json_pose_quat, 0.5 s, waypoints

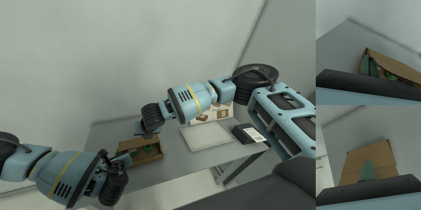R 468 -37 191, 38 16 -91, -1 -98 -18, 0. L 451 94 123, 86 5 -50, 14 -98 15, 2. Base. Head -15 37. Camera 134 -22 626, 77 -20 -61, -25 -97 0
{"right": {"position": [0.468, -0.037, 0.191], "rotation": [0.087, -0.977, 0.024, -0.194], "gripper": 0.000}, "left": {"position": [0.451, 0.094, 0.123], "rotation": [0.028, 0.860, 0.098, 0.500], "gripper": 0.002}, "base": [0.000, 0.000, 0.000], "head": [-0.255, 0.653]}

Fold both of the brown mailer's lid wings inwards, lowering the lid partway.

{"right": {"position": [0.461, -0.007, 0.169], "rotation": [0.105, -0.986, 0.018, -0.126]}, "left": {"position": [0.452, 0.094, 0.121], "rotation": [0.027, 0.864, 0.098, 0.494], "gripper": 0.003}, "head": [-0.254, 0.653]}
